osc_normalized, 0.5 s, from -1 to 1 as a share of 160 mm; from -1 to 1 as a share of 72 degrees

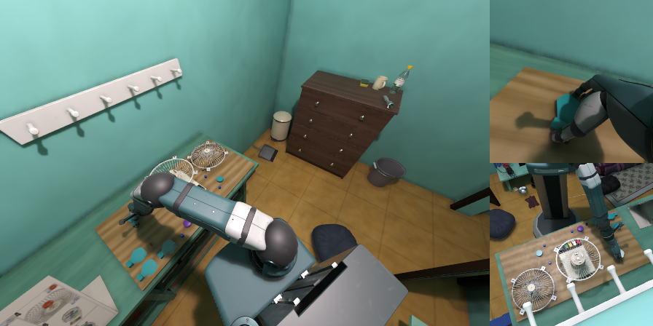R 604 448 810, -6 43 -90, 99 11 -1, 55, tips 15 -2 124, 15 92 126, 6 43 69. Base. Camera 5 132 1666, 54 -35 -77, -54 -84 0

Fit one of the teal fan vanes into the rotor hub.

[-0.003, 0.012, -0.002, -0.300, -0.129, 0.386, 0.17, 0.000, 0.000, 0.000, 0.000, 0.000, 0.000, 0.000, 0.000, 0.000, 0.000, 0.000, 0.000]
